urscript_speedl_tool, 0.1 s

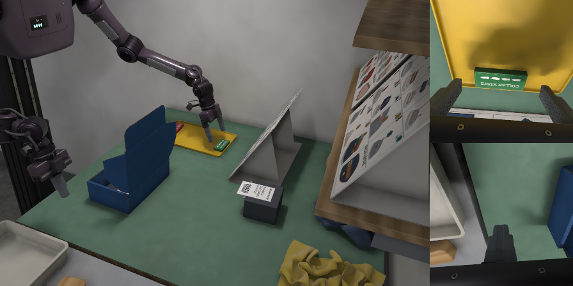R -423 689 858, 31 94 -14, 42 0 91, 0. L 38 762 1388, 32 93 -15, 42 0 91, 110. Base. Camera 823, 2 50 86, 100 -4 0

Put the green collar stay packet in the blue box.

speedl(in_tool([0.000, 0.000, 0.000, 0.00, 0.00, 0.00]), a=5) # right
rq_move(255) # right
speedl(in_tool([-0.001, -0.005, 0.116, -0.01, 0.01, -0.04]), a=5) # left
rq_move(1) # left
set_base([0.000, 0.000, 0.00])
